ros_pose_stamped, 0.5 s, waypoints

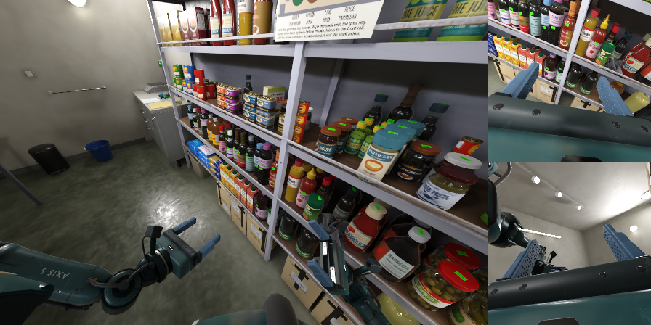R 358 -116 1046, 12 65 75, 99 -17 -1, 100. L 370 182 998, 87 -41 -26, -42 -91 2, 91. Base. Head 10 35. Camera 116 15 1438, 81 14 -57, 17 -98 0
right_pose: {position: {x: 0.3575, y: -0.1163, z: 1.0460}, orientation: {x: -0.275, y: -0.226, z: -0.712, w: 0.605}}
right_gripper: {position: 0.1000}
left_pose: {position: {x: 0.3699, y: 0.1816, z: 0.9982}, orientation: {x: 0.778, y: -0.166, z: 0.590, w: 0.138}}
left_gripper: {position: 0.0911}
base: {forward: 0.0000, left: 0.0000, turn_left: 0.000}
head: {pan: 0.175, tilt: 0.611}

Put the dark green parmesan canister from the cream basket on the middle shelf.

right_pose: {position: {x: 0.3574, y: -0.1164, z: 1.0461}, orientation: {x: -0.275, y: -0.226, z: -0.712, w: 0.605}}
left_pose: {position: {x: 0.3700, y: 0.1818, z: 0.9982}, orientation: {x: 0.778, y: -0.166, z: 0.590, w: 0.138}}
base: {forward: -0.0467, left: 0.0068, turn_left: 0.316}
